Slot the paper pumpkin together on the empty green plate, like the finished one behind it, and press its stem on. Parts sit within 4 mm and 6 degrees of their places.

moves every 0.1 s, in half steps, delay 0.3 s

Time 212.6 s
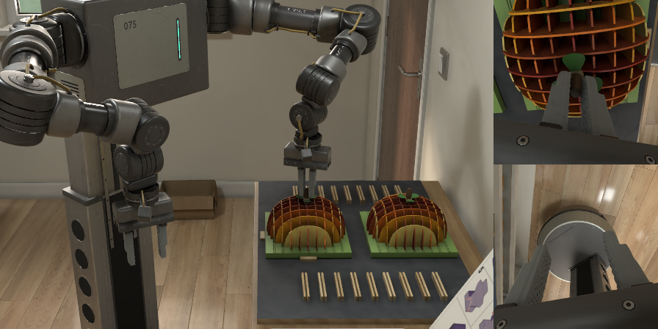C523 R445682549500600500409500458054e405589511 L533692643500600500406500533013e568595684

L500504502500500500510
L500504502500500500509
hold
hold
L498484500
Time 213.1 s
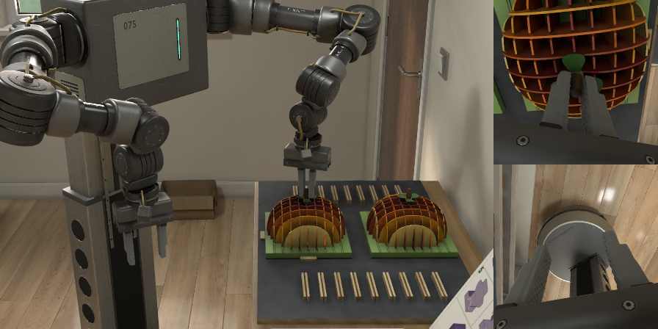C523 R445682549500600500409500458054e405589511 L533692643500600500406500533017e568595684

L498458500
L500452498500500500478
L500472500
hold
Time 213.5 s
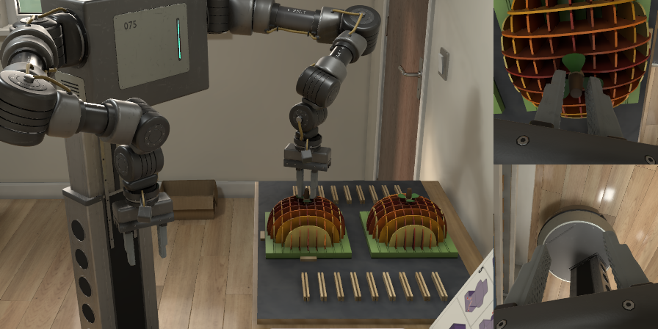C523 R445683549500600500409500458054e405589511 L533692643500600500406500533022e568595684

hold
L500504500
L500510500
L498516500
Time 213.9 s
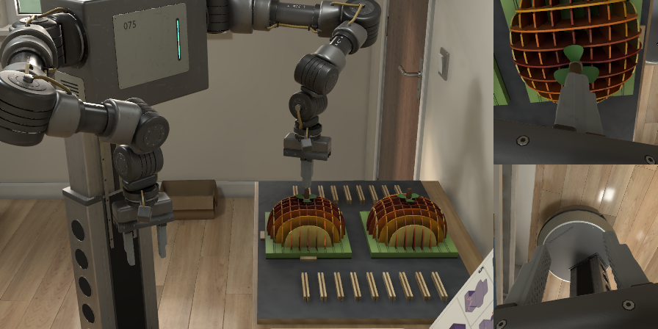C523 R445682549500600500409500458054e405589511 L533686643500600500406500533000e569591685

L498522500
L500524500
L500530500e497516494
L500532502
